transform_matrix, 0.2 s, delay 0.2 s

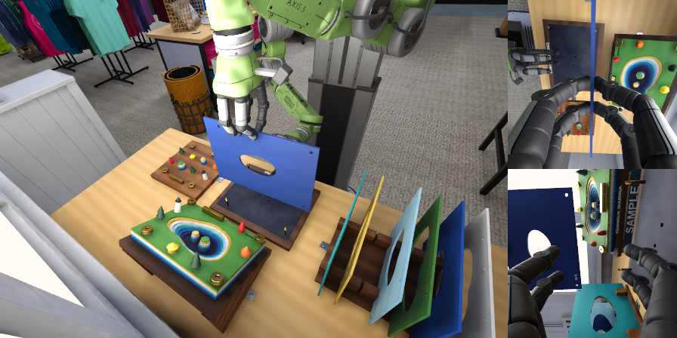R 450 -12 131, 100 1 0, 0 0 -100, 77, tips 18 -47 147, 18 46 147, -18 46 147, -18 -46 147. L 582 0 355, 0 0 -100, 100 4 0, 0, tips 18 6 145, 18 -7 146, -18 -7 146, -18 6 146. Base. Camera 873 235 622, -55 -44 -71, -54 83 -10
right matrix: 0.007 0.000 1.000 0.450 -1.000 0.005 0.007 -0.012 -0.005 -1.000 0.000 0.131; gripper: 0.077; thumb: 0.018 -0.047 0.147; index: 0.018 0.046 0.147; middle: -0.018 0.046 0.147; ring: -0.018 -0.046 0.147
left matrix: -0.041 0.999 -0.001 0.582 0.999 0.041 0.000 0.000 0.000 -0.001 -1.000 0.355; gripper: 0.000; thumb: 0.018 0.006 0.145; index: 0.018 -0.007 0.146; middle: -0.018 -0.007 0.146; ring: -0.018 0.006 0.146
base: 0.000 0.000 0.000

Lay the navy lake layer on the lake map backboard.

right matrix: 0.007 0.000 1.000 0.449 -1.000 0.003 0.007 -0.011 -0.003 -1.000 0.000 0.131; index: 0.018 0.047 0.146; middle: -0.018 0.046 0.146; ring: -0.018 -0.047 0.146
left matrix: -0.006 1.000 -0.002 0.509 1.000 0.006 0.001 -0.030 0.001 -0.002 -1.000 0.289; thumb: 0.018 -0.023 0.125; index: 0.018 0.035 0.112; middle: -0.018 0.035 0.112; ring: -0.018 -0.035 0.113
